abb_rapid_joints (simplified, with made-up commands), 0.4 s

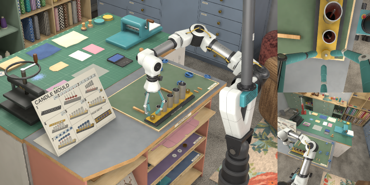R joints 117 2 -100 86 -70 83 104, 446 171 939, 0 0 -100, -92 40 0, 38, tips 0 -25 200, 22 13 199, -22 13 200. Torso joints 253. Base. Camera -684 1620 2275, 54 -64 -55, -76 -65 1
MoveAbsJ [117.0,2.1,-100.0,86.1,-69.5,82.5,104.4], v10, fine, tool0;
g_MoveTo 37.7;
Set_thumb [0.0,-25.1,199.7];
Set_index [22.3,12.5,199.4];
Set_middle [-21.6,12.6,199.5];
Set_torso [253.4];
Set_base [0.0,0.0,0.0];

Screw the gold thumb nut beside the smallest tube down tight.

MoveAbsJ [115.7,2.2,-98.7,87.0,-71.2,83.6,88.9], v20, fine, tool0;
Set_thumb [0.0,-25.7,200.0];
Set_index [22.4,12.5,199.3];
Set_middle [-21.8,13.1,199.5];
Set_torso [256.2];
Set_base [0.0,0.1,0.0];
